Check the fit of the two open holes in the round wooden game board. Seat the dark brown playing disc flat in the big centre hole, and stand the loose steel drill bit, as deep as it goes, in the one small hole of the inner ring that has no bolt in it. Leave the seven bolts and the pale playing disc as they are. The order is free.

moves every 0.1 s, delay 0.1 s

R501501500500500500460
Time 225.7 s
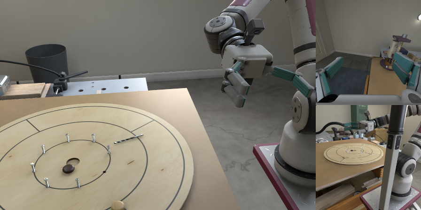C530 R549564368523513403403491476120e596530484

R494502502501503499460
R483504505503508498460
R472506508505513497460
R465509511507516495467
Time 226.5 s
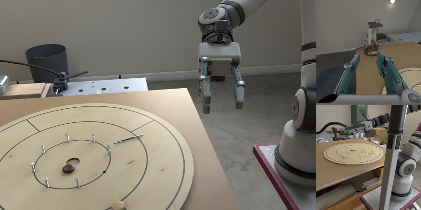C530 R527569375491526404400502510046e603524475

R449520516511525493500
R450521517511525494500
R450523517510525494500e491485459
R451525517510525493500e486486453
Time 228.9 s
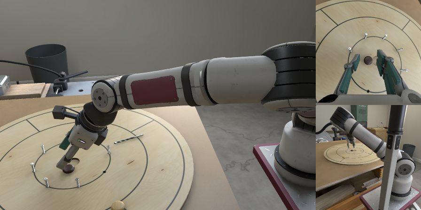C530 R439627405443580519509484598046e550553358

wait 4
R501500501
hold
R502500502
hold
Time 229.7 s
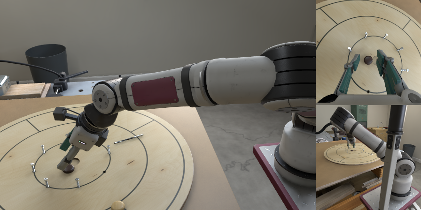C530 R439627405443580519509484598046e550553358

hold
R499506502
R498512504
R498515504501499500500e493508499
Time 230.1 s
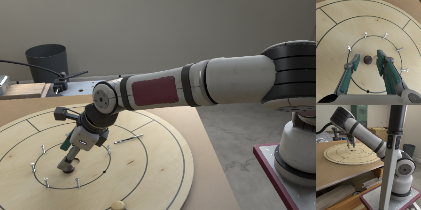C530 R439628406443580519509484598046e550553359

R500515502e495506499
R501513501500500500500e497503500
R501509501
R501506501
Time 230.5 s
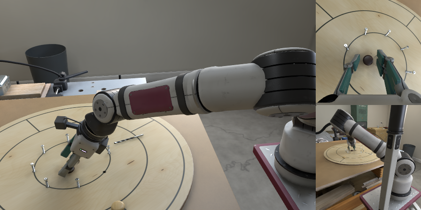C530 R438634407443580519509483598046e547556359

hold
R501503501
hold
R501503501500500499481
hold
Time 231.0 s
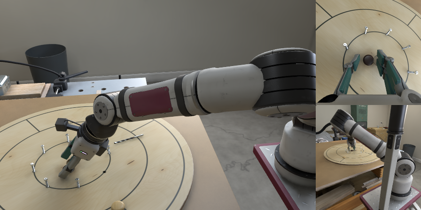C530 R438635407442580519509483598046e547556359

hold
hold
hold
hold
R501495501
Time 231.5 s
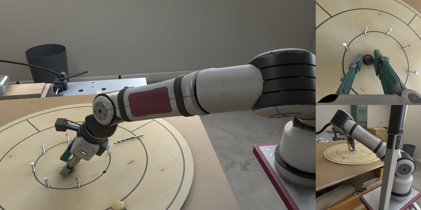C530 R438635407443580519509483598030e547556359

R501488503500500498500
R501482509499500496500
R502482515498500495500
R502492519498500495500
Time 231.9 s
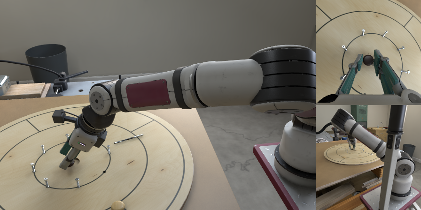C530 R438630409446582518508484598030e546555360

R501505517498500496500
R501511511499500497500
R502511506
R501507502
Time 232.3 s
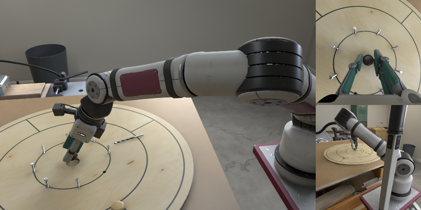C530 R438631415451586516507485599030e542554365

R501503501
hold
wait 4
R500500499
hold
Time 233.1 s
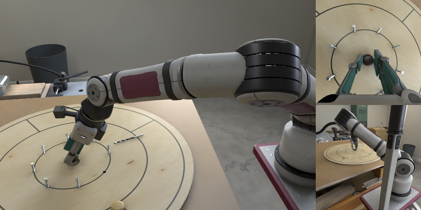C530 R438633415451586517507485599030e542554365

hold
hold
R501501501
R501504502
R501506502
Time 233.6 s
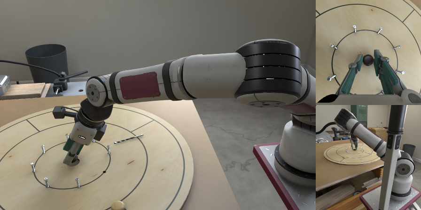C530 R438633415451586516507485599030e542554365

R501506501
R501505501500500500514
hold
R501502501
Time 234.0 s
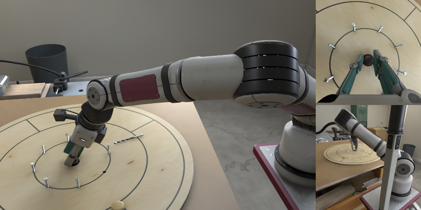C530 R438635415451586516507485599028e541555365

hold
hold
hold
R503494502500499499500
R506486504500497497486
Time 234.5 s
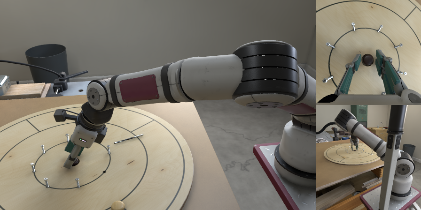C530 R438635415451586516507485599041e541555365

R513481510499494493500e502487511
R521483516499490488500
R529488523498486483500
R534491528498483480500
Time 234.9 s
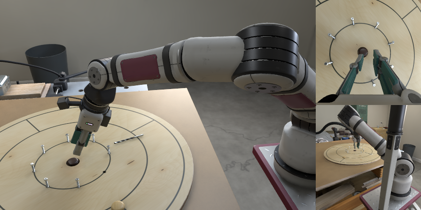C530 R445628420462592510493486599027e542550370

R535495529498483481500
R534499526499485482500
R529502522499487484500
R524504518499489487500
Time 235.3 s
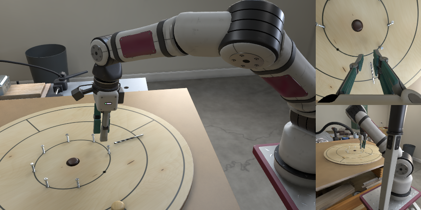C530 R459626432486599502467493594027e539544382

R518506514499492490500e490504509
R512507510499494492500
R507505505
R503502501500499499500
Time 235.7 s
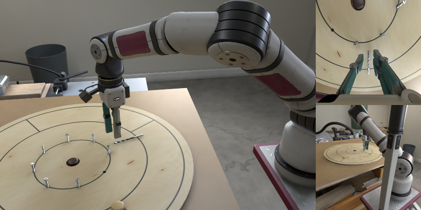C530 R466628437500600500456500590027e534545387

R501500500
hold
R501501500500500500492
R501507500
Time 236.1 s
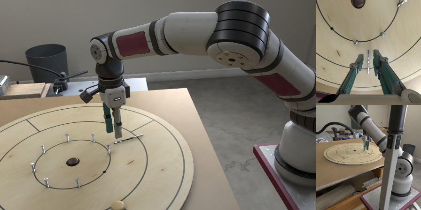C530 R466629437500600500456500590027e534545387

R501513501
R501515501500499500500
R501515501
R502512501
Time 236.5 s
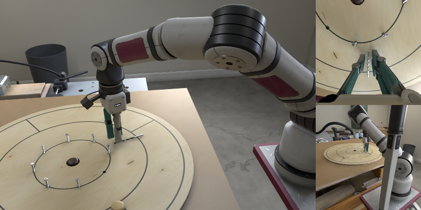C530 R466634437500600500455500589019e533546387

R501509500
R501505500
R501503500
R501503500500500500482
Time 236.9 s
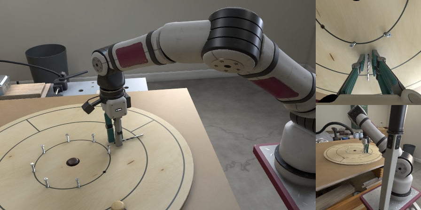C530 R466637437500600500455500589019e532548387

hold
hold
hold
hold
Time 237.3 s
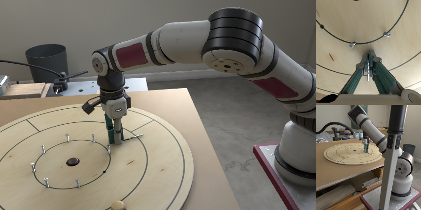C530 R466637437500600500455500589004e532548387

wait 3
R500494497497499503500
R499485493494498507500
R498478489490497512500
R496477484487496516500
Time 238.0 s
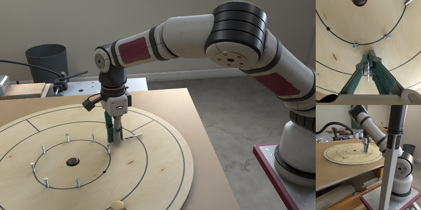C530 R466634436495600496454501589004e534544388

R496476482485496519500
R497475480484495521500e530468524
R498477481483495522500e527473526
R498480481483495522500e521478527
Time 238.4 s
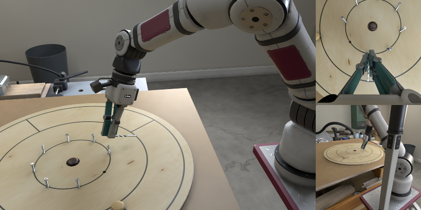C530 R464623428469591474447506584004e546530397

R500483482483494521500e514484526
R501485483483494521500e507491523
R501488484482494521500e498498519
R501490485482495522500e489505515
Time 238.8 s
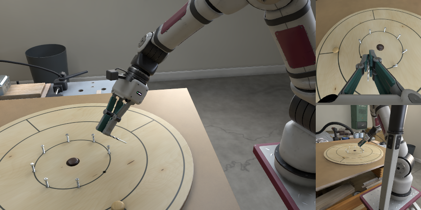C530 R463615420446567450438508578004e553523408

R502494486482495522500
R502497487483494521500
R502500488484495520500
R503503490486495518500
